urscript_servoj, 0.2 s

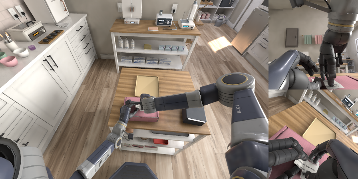R joints 16 80 -121 92 32 -60 106, 498 -23 884, 3 4 -100, 100 1 3, 27, tips 15 26 125, 24 70 126, 6 68 126, -10 40 66, -21 39 59. L joints -46 -11 17 76 17 35 20, 480 18 894, 71 -60 -37, -60 -24 -76, 19, tips 16 -29 125, 24 -63 126, 6 -62 125, -10 -40 66, -21 -39 60. Torso joints 654. Base. Head 4 50. Camera 108 5 1511, 64 4 -77, 7 -100 0
servoj([0.2808, 1.4001, -2.1122, 1.6074, 0.5616, -1.0502, 1.8417]) # right
rq_move(183) # right
set_thumb([0.015, 0.026, 0.125]) # right
set_index([0.024, 0.070, 0.126]) # right
set_middle([0.006, 0.068, 0.126]) # right
set_ring([-0.010, 0.040, 0.066]) # right
set_little([-0.021, 0.039, 0.059]) # right
servoj([-0.7971, -0.1909, 0.2889, 1.3251, 0.3043, 0.6040, 0.3414]) # left
rq_move(205) # left
set_thumb([0.016, -0.029, 0.125]) # left
set_index([0.024, -0.063, 0.126]) # left
set_middle([0.006, -0.062, 0.125]) # left
set_ring([-0.010, -0.040, 0.066]) # left
set_little([-0.021, -0.039, 0.060]) # left
set_torso([0.654])
set_base([0.000, 0.000, 0.0000])
set_head([0.0697, 0.8714])

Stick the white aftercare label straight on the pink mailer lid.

servoj([0.2790, 1.3888, -2.1209, 1.5974, 0.5536, -1.0457, 1.8463]) # right
rq_move(184) # right
set_thumb([0.016, 0.027, 0.125]) # right
set_index([0.024, 0.068, 0.125]) # right
set_middle([0.006, 0.070, 0.127]) # right
set_little([-0.022, 0.039, 0.059]) # right
servoj([-0.7965, -0.1994, 0.2893, 1.3349, 0.3051, 0.6014, 0.3432]) # left
rq_move(214) # left
set_thumb([0.016, -0.032, 0.124]) # left
set_index([0.024, -0.063, 0.125]) # left
set_base([0.000, 0.000, 0.0001])
set_head([0.0679, 0.8722])
